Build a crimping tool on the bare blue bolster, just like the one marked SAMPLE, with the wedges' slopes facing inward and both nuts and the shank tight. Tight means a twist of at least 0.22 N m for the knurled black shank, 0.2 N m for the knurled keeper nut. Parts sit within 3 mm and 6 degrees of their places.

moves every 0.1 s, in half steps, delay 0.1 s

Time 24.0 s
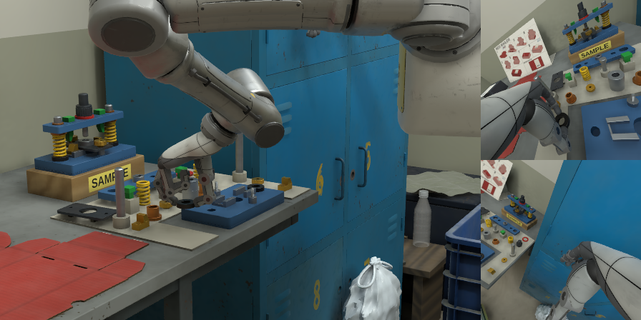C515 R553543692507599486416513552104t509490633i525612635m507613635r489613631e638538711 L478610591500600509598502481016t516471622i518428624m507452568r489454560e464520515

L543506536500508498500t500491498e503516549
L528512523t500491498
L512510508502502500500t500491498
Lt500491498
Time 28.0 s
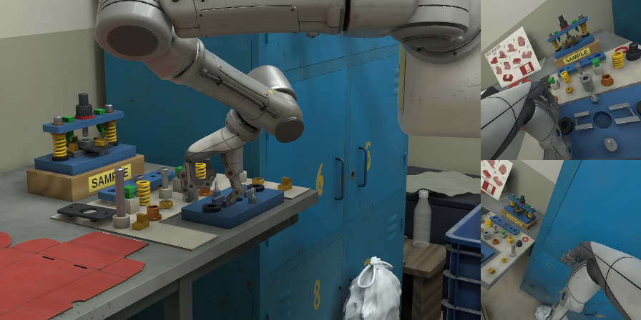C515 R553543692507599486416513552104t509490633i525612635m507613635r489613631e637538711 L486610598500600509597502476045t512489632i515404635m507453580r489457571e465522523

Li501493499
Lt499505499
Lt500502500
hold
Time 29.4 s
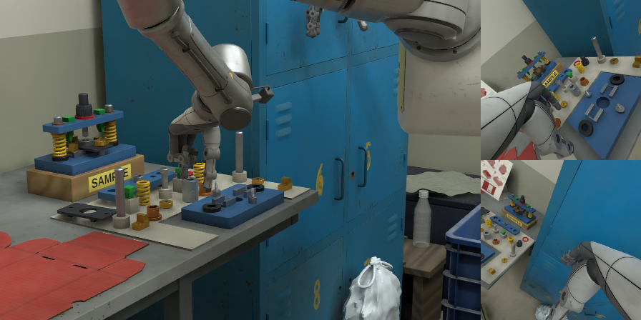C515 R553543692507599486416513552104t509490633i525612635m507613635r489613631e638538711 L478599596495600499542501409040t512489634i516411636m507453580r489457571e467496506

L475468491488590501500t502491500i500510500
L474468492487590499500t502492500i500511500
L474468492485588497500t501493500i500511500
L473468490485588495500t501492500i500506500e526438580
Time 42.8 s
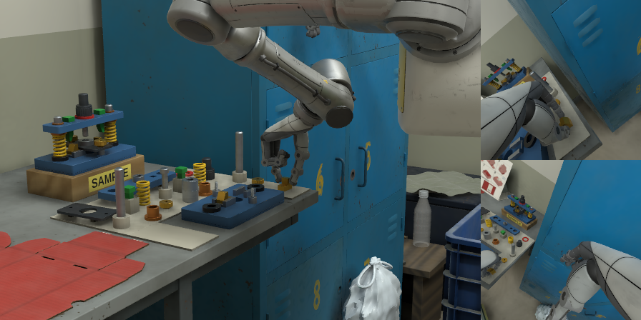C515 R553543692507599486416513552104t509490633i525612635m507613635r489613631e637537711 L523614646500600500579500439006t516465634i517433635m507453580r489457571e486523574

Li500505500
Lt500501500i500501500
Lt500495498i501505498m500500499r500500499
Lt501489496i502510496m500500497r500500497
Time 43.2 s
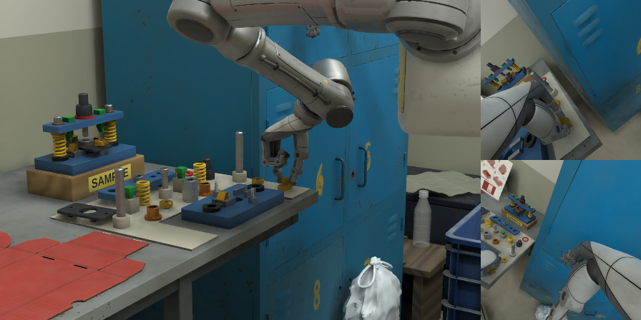C515 R553543692507599486416513552104t509490633i525612635m507613635r489613631e637537711 L523614646500600500579500439005t516465634i517435636m507453580r489457571e486523574

Lt501485495i502513495m500500496
L502496498t501487496r500500497
L502488498t501487496m500500497r500500497e500502500
L499474496500498500500t501487496m500500497r500500497e491508488
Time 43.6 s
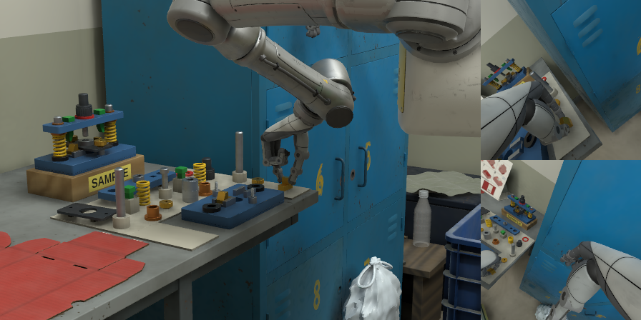C515 R553543692507599486416513552104t509490633i525612635m507613635r489613631e637537711 L523614646500600500579500439002t516463634i517436635m507453577r489457568e486523574

L491454486500498498500t501487496m500500497r500500497e480500474
L477442470497498497500t501487496m500500497r500499497e471478463
L453452447495496495500t501487496m500500497r500499497e458468442
L435472428494494491500t501487496m500500497r500499497e449470419
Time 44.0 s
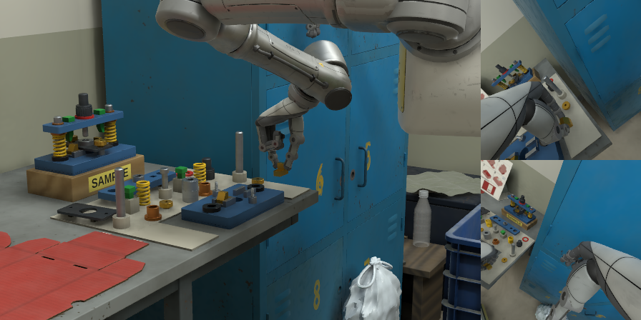C515 R553543692507599486416513552104t509490633i525612635m507613635r489613631e637538711 L517604640502600498580497440003t516463634i517436635m507453572r489456563e479519565

L427490420493494487500t501487496m500500497r500499498e451474407
L427498422491494488500t501487496m500500497
L445510438492494492500t501487496m500499498r500498499
L467516460495496495500t501487496m500499498
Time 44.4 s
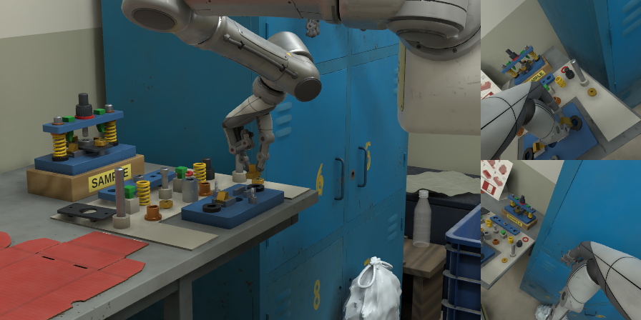C515 R553543692507599486416513552104t509490633i525612635m507613635r489613631e638537711 L503603624511599493582487444003t516463634i517436635m507452569r489454561e470516546

L485510481t501487496m500499499
L496502493t501487496
Lt501487496
Lt501487496
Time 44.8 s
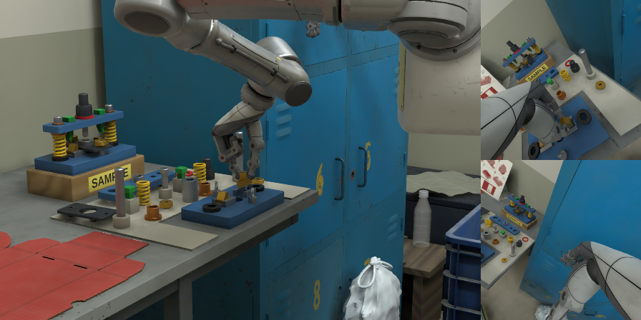C515 R553543692507599486416513552104t509490633i525612635m507613635r489613631e638538711 L501605622512599492582486445003t516463634i517436635m507452568r489453560e469517543

Lt501487496
Lt501487496
Lt501487496
Lt501487496
Lt501487496
Lt501487496
Lt501487496
L502502500497498503500t501487496
L502504500493498504500t501487496
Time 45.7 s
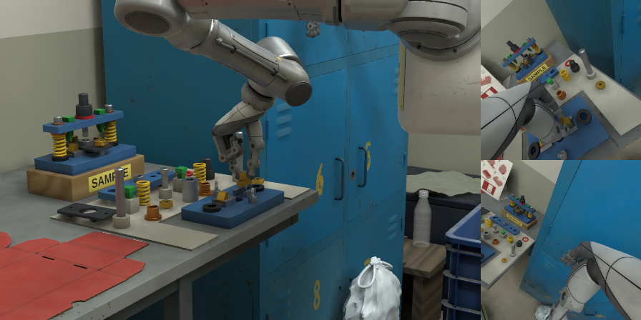C515 R553543692507599486416513552104t509490633i525612635m507613635r489613631e638537711 L501605622512599492583486445003t516463634i517436635m507452568r489453560e469517545

L502506500493498504500t501487496
L502508500t501487496
L500504498t501487496
L500500498t501487496
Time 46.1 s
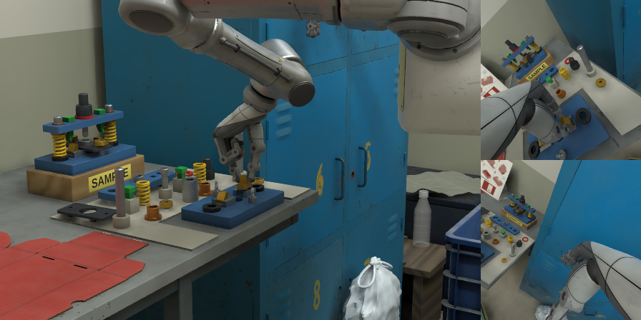C515 R553543692507599486416513552104t509490633i525612635m507613635r489613631e638537711 L501607622510599488583485447003t516463634i517436635m507452568r489453560e470517547

L498498498t501487496
Lt501487496
L500500500503500503500t501487496
L503502497506500507500t501487496
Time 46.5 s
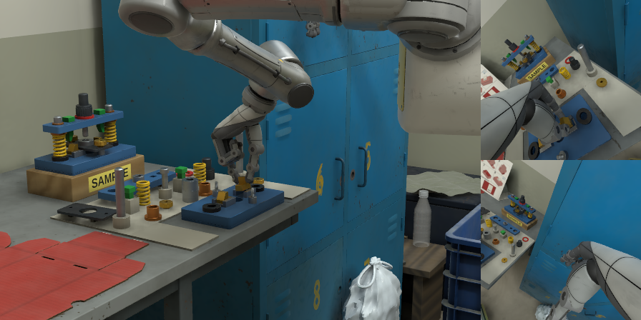C515 R553543692507599486416513552104t509490633i525612635m507613635r489613631e638537711 L500607622510599488583485447003t516463634i517436635m507452568r489453560e470517547

L507502494509500514500t501487496i502512496
L508504492513500520500t501487496e505516513
L507506494509500514500t501487496e505512511
L505508497t501487496e504510509
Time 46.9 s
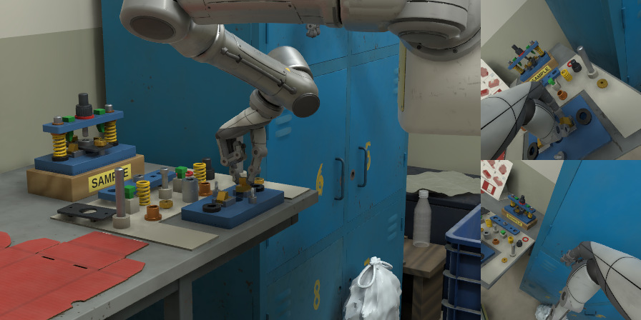C515 R553543692507599486416513552104t509490633i525612635m507613635r489613631e637538711 L501608622499600495584499446003t516463634i517436635m507452568r489453560e471520548

Lt501487496
Lt501487496
Lt501487496
Lt501487496
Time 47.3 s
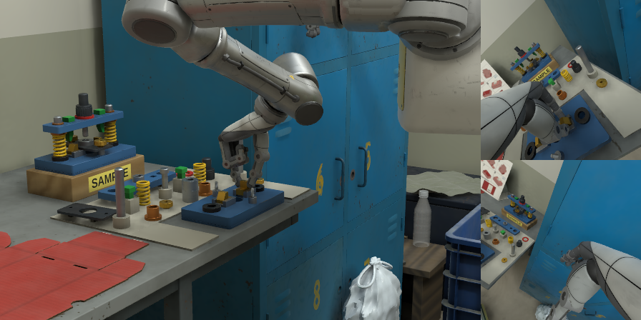C515 R553543692507599486416513552104t509490633i525612635m507613635r489613631e638537711 L501609622498600496584500446003t516463634i517436635m507452568r489453560e471521549

L500498498t500490497i501509497
L500500498t500497499i500503499
L502502498t500501500i500499500
hold
L502496498i500499500
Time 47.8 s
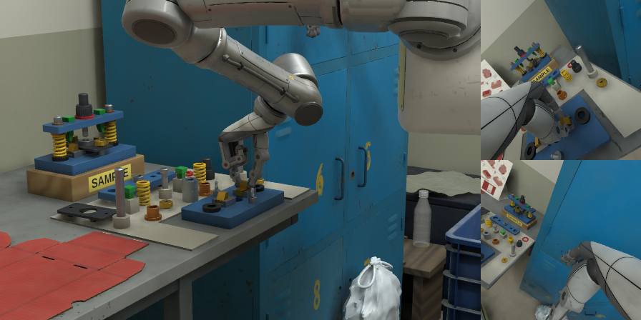C515 R553543692507599486416513552104t509490633i525612635m507613635r489613631e638537711 L501609622498600496584500446005t516465634i517435635m507452568r489453560e471521549

L500478502t500500499i500498500
L500458510500502500500t500501500
L499446533502506500500t499504500i499496500m500500501e505456513
L498442558502508500500t499505500i499495500m500500502r500502505
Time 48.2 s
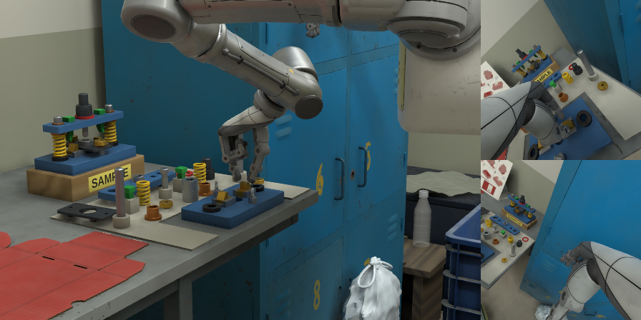C515 R553543692507599486416513552104t509490633i525612635m507613635r489613631e638538711 L501604624498600496584499445007t516466634i517433635m507452568r489453560e471515550

L498446576502510498500t499504500m500501507r500503507
L496452585502512498500m500501505r500503507
L495456587504512499500m500501507r500501506e521474540
L495456587504512499500m500500506e524476542
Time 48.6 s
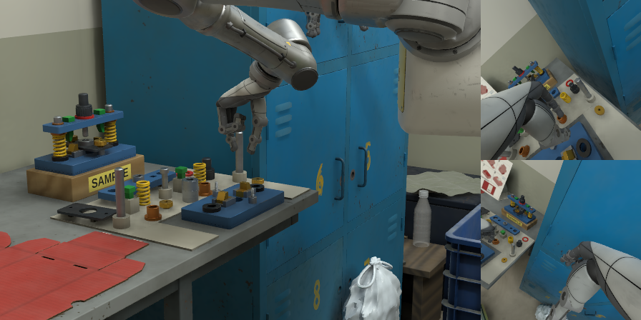C515 R553543692507599486416513552104t509490633i525612635m507613635r489613631e638538711 L500594639499600497580499440013t515470634i516428635m507453573r489456567e474510556

L496458585504512499500m499500506e526484543
L497466579504512499500m499500502r500500501e526490541
L498490556504508499500m500500501
L499510533504504501500
